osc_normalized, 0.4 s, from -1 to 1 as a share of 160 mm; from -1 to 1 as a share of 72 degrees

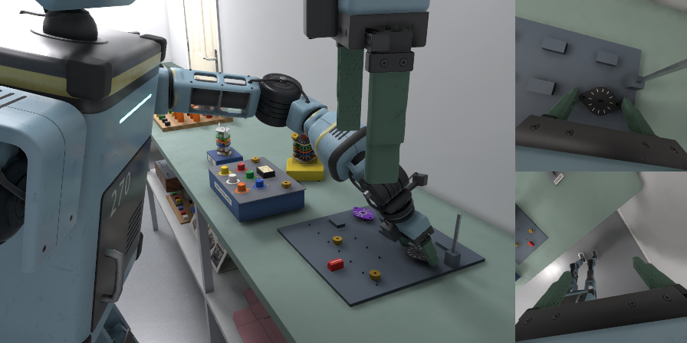R 397 -312 441, 0 0 -100, 0 -100 0, 110. L 634 169 28, 46 20 -87, 40 -91 0, 77. Base. Camera 325 -639 547, -3 93 -37, 100 2 -4

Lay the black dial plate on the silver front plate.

[0.000, 0.000, 0.000, 0.000, 0.000, 0.000, -1.00, 0.001, 0.000, 0.036, 0.000, 0.000, 0.000, -0.26, 0.000, 0.000, 0.000]
